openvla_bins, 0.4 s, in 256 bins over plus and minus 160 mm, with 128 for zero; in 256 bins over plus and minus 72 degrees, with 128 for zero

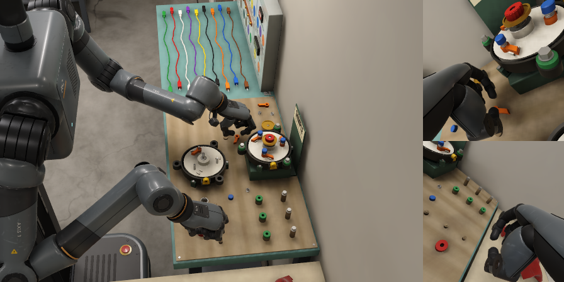R -12 220 1197, -1 67 74, 99 -8 8, 4, tips 18 32 108, 25 61 109, 6 44 75, -13 40 66. L 79 -22 1533, 0 67 74, -95 23 -22, 6, tips 17 -31 108, 25 -62 109, 6 -44 75, -13 -40 67. Base. Camera 1148, 1 -67 -74

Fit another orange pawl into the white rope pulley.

128 128 128 128 128 128 10 128 128 128 128 128 128 128 128 128 128 128 128 127 141 142 128 129 130 17 128 128 128 128 128 128 128 128 128 128 128 128 128 128 128
